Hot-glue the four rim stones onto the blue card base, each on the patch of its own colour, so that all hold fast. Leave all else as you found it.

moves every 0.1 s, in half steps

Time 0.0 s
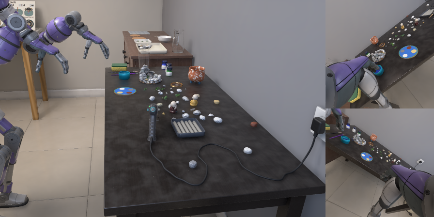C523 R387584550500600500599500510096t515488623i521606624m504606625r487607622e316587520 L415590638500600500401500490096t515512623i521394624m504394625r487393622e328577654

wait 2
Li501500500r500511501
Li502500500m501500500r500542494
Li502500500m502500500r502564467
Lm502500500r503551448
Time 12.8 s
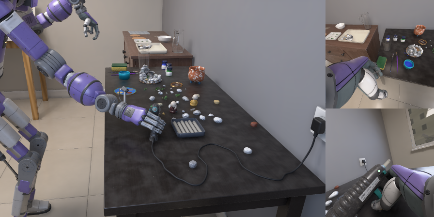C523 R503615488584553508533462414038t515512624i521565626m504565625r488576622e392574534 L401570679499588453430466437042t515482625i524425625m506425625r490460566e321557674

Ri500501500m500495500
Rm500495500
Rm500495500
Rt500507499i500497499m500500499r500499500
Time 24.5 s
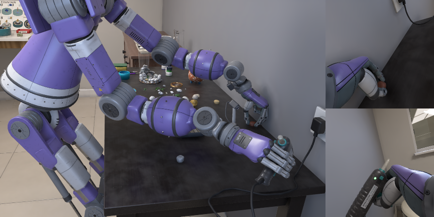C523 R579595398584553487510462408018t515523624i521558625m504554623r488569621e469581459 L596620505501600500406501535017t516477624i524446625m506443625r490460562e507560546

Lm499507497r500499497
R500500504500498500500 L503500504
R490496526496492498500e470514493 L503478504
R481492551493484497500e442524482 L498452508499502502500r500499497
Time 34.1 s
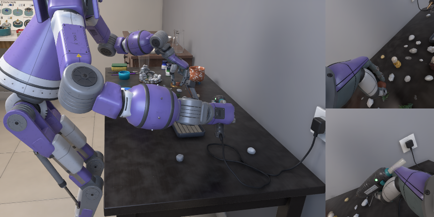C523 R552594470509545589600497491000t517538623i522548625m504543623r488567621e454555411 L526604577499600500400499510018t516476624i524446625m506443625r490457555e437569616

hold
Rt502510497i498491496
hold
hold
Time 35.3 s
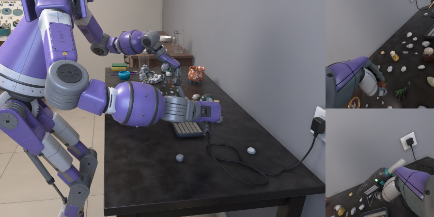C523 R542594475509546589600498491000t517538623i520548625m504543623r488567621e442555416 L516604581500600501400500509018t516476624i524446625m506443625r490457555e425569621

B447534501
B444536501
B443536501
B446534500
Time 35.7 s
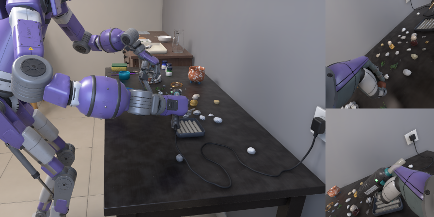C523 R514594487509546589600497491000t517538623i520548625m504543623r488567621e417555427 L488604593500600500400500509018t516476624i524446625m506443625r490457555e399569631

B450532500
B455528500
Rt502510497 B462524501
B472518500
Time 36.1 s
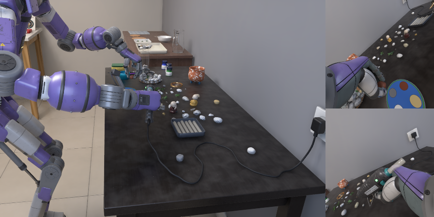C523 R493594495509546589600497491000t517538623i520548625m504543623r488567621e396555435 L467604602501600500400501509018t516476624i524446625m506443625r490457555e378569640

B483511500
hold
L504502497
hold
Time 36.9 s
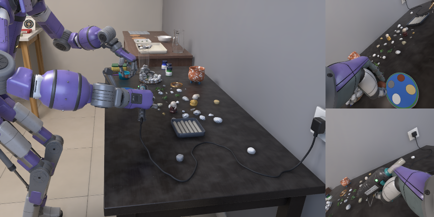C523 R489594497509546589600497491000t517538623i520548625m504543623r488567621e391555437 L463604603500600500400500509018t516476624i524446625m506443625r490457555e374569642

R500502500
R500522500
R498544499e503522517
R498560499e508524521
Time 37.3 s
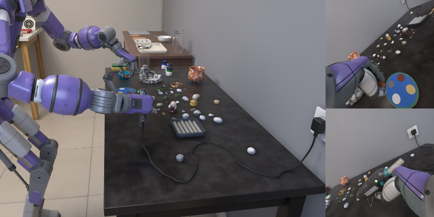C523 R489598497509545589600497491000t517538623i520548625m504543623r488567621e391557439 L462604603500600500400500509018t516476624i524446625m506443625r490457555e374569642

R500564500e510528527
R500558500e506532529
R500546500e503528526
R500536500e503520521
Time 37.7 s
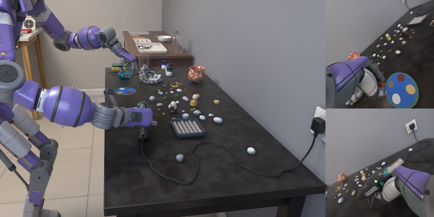C523 R489612497509545589600497491000t517538623i520548625m504543623r488567621e392563445 L462604603500600500400500509018t516476624i524446625m506443625r490457555e374569642

R500524500 Lt501488497
R500512500t501510497
R498506499t501508498i500494498
Rt500503499i500498499
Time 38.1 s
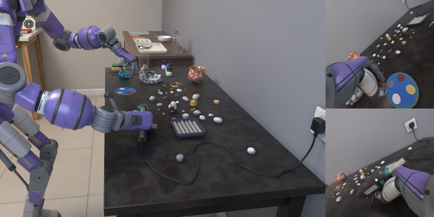C523 R489614497509545589600497491000t517538623i520549625m504543623r488567621e393565447 L462604603500600500400500509017t517476624i524446625m506443625r490457555e373569642

Rt500499500i500500499m500501500r500501500
Rt500498500i500501500m500502500r500502500
Rt500499500i500505501m500503500r500503500
Rt500498499m500503500r500503500
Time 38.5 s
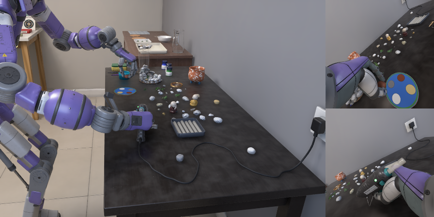C523 R489614497509546588600497491000t516535624i520549625m504545623r488569621e393565447 L462604603500600500400500509017t517476624i524446625m506443625r490457555e373569642

Rt500495500i500510500m499508501r500506500
Rt499486500i500519499m499517501r500511500
Rt499482501i500522499m500522502r500514501
Rt499481501i501519500m500522501r500516501
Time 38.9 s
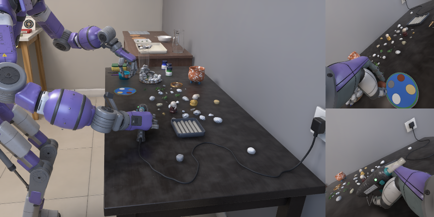C523 R488614497509546588600498491031t515520624i520569625m503564625r488582622e393565447 L462604603500600500400500509017t517476624i524446625m506443625r490457555e373569642

Rt500482501i501518501m501520501r500518500
Rt500482500i501517500m500519500r500517499
Rt500482500i501518500m500520500r500515499
Rt500486500i500514500m500516500r500510500
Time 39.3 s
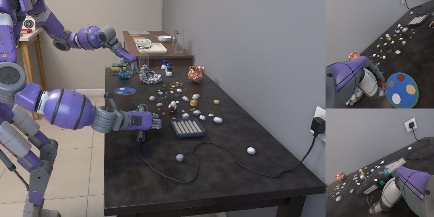C523 R489614497509546588600497491078t515498625i521591625m504589625r488603621e393565447 L462604603500600500400500509017t517476624i524446625m506443625r490457555e373569642

Rt500493500m500510500
Rt500500499i500503500
Rt500504500
Rr500498500
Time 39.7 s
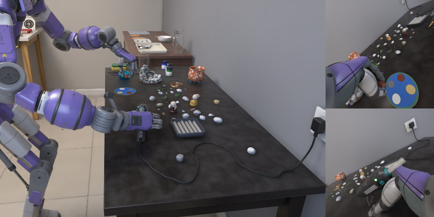C523 R489614497509546588600497491085t515496624i521596626m504596625r488607622e393565447 L462604603500600500400500509017t517476624i524446625m506443625r490457555e373569642

Rr500497500
Rr500496500
Rr500496500
R499500497r500495500
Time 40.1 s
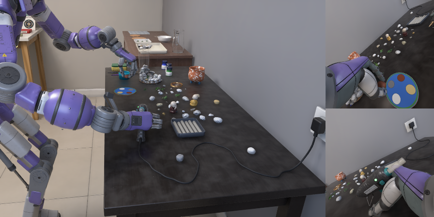C523 R489614497509546588600497491084t515497625i521596626m504596625r488602622e393565447 L462604603500600500400500509017t517476624i524446625m506443625r490457555e373569642

R499496479r500495500
R496494456
R494492442500504500500
R490492440499508497500
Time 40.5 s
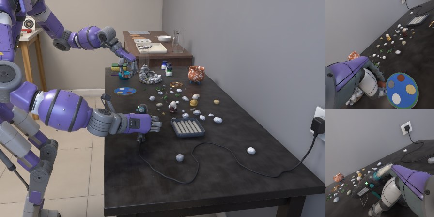C523 R488613488511546588599497489084t515497625i521596626m504596625r488597622e392563445 L463604603500600500400500509017t517476624i524446625m506443625r490457555e373569642

R486488440495516496500
R483488441494524493500
R482488445493530492500
R481490451493534490500
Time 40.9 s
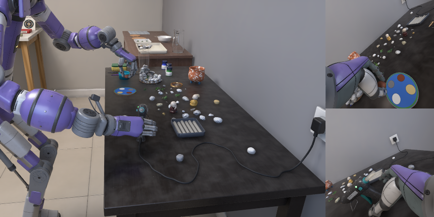C523 R485610476529549582596491472084t515497625i521596626m504596625r488597622e382561440 L462604603500600500400500509017t517476624i524446625m506443625r490457555e373569642

R479490459492536489500
R479492470491536491500
R478492481493536492500
R478494490493536490500
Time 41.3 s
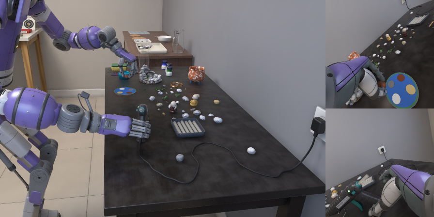C523 R481609469552551569584483449084t515497625i521596626m504596625r488597622e368563440 L462604603500600500400500509017t517476624i524446625m506443625r490457555e373569642

R476496500492536489500
R476496509492536489500
R474496517492536489500e448546564
R475498521492536489500e452550579 Lt499488498i499504499
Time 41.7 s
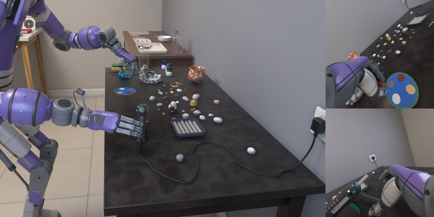C523 R477608471571550549567474430084t515497625i521596626m504596625r488597622e356572451 L462604603500600500400500509017t517476624i524446625m506443625r490457555e374569642

R476496524492536489500e458552595
R477498527493536490500e462552615
R477498527493536492500e469546622
R480498524493534492500e479534612
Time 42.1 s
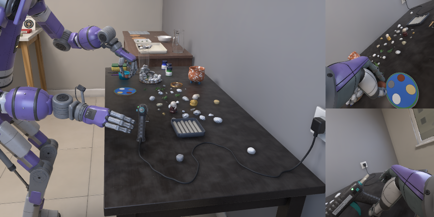C523 R472607475584547526544466417084t515497625i521596626m504596625r488597622e348582473 L462604603500600500400500509018t516476625i524446626m506442625r490457555e374569642

R483500518493528492500e489520581
R488500516494520493500e495510548
R494500508497510496500
hold
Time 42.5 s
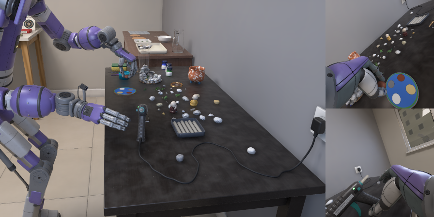C523 R470607477588545514533462414084t515497625i521596626m504596625r488597622e346584484 L462604603500600500400500509018t516476625i524446626m506442625r490457555e374569642

R500500500
hold
R502502501
R520508500e522504486
R539516501e544506472
R554522503502498501500e561504460
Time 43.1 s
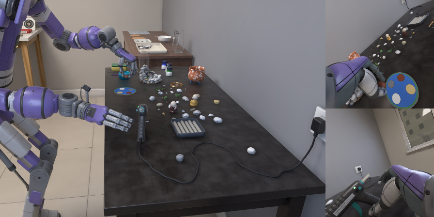C523 R474608477588544514533462414084t515497625i521596626m504596625r488597622e351585482 L462604603500600500400500509018t516476625i524446626m506442625r490457555e374569642

R558524507e564506472
R552518516e556508498
R545516526
R540512532
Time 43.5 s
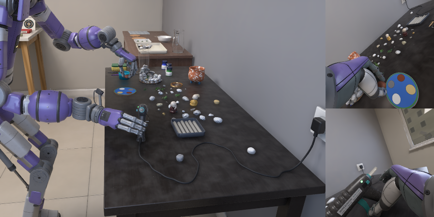C523 R485612480588545515534462414084t515497625i521596626m504596625r488597622e363587480 L463604603500600500400500509018t516476625i524446626m506442625r490457555e374569642

R539514534e545506512
R537512530e545502499
R531510523e539500501
R519504516
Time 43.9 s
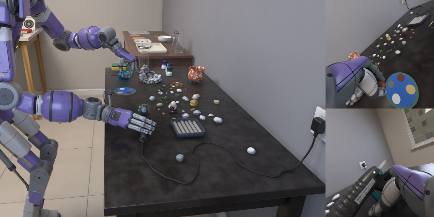C523 R492615486588545515534462414084t515497625i521596626m504596625r488597622e372587482 L462604603500600500400500509018t516476625i524446626m506442625r490457555e374569642

hold
hold
Rt500502500i500498500m500497500r500498500
Rt500504500i500496500m500495500r500495500
Rt500504500i500496500m500495500
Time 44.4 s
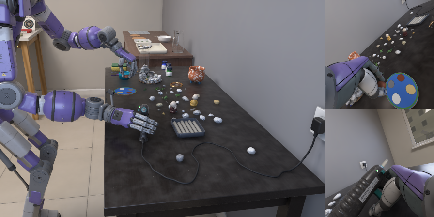C523 R493615487588545515534463414080t515499625i521594626m504593625r488595622e373587483 L462604603500600500400500509018t516476625i524446626m506442625r490457555e373569642

Rt500504500i500496500m500495500r500495500
Rt500504500i500496500m500495500r500495500
Rt500504500i500496500m500495500r500495500
Rt500504500i500496500m500495500r500495500
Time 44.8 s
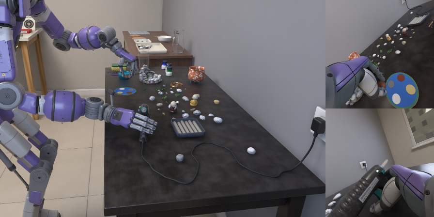C523 R493615487588545515534463414069t515504625i521589626m504587625r488589622e373587483 L462604603500600500400500509018t516476625i524446626m506442625r490457555e373569642

Rt500504500i500496500m500495500r500495500
Rt500504500i500496500m500495500r500495500
Rt500504500i500496500m500495500r500495500
Rt500504500i500495500m500495500r500495500
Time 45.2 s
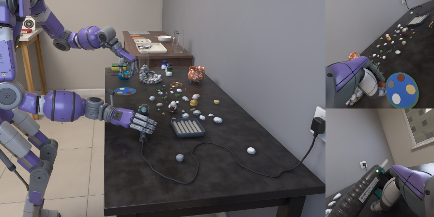C523 R493615487588545515534463414059t515509625i521584626m504581625r488583622e373587483 L462604603500600500400500509018t516476625i524446626m506442625r490457555e373569642

Rt500504500i500495500m500495500r500495500
Rt500504500i500495500m500495500r500495500
Rt500504500i500495500m500495500r500495500
Rt500504500i500495500m500495500r500495500
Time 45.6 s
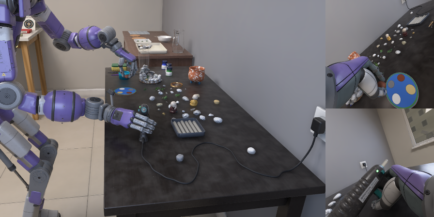C523 R493615487588545515534463414049t515513625i521578626m504575625r488577622e373587483 L462604603500600500400500509018t516476625i524446626m506442625r490457555e373569642

Rt500499500i500495500m500495500r500495500
Rt500499500i500494500m500495500r499500500
Ri500494500m500495500
Ri500494500m500495500r500501500
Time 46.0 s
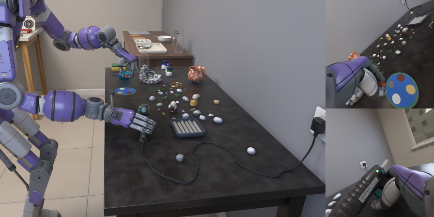C523 R493615487588545515534462414043t515512625i521571626m504569625r487575622e373587482 L463604603500600500400500509018t516476625i524446626m506442625r490457555e373569642

Ri500494500m500495500
Ri500494500m500495500
Ri500499500m500495500
Rm500495500
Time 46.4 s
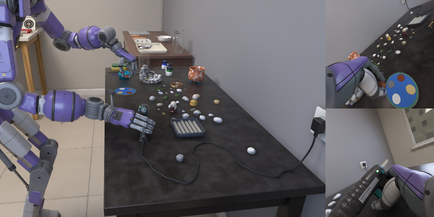C523 R493615487588545515534463414037t515512625i521566626m504562625r488575622e373587482 L463604603500600500400500509018t516476625i524446626m506442625r490457555e373569642

Rm500495500
Rt500505499i500497499m500500499r500499500
Rt500511499i500493499m500499499
Rt501516498i500491498m500498498r500498499
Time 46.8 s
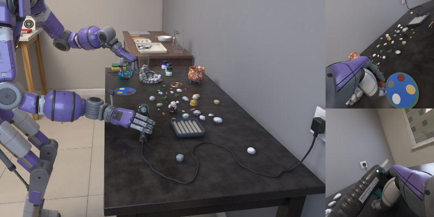C523 R493615487588545515534463414033t515514624i521565625m504561625r488575622e373587482 L462604603500600500400500509018t516476625i524446626m506442625r490457555e373569642

Rt501515498i500492498m500496498r500498499
Rt501515498i500492498m500495499r500498500
hold
Rr500498500
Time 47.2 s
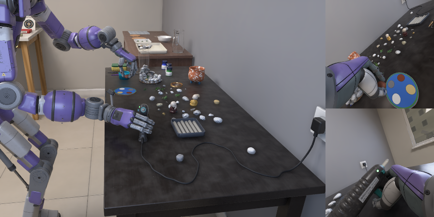C523 R493615487588545515534463414027t515518624i521561624m504558624r488573622e373587482 L462604603500600500400500509018t516476625i524446626m506442625r490457555e373569642

Rr500497500
hold
hold
R500474500
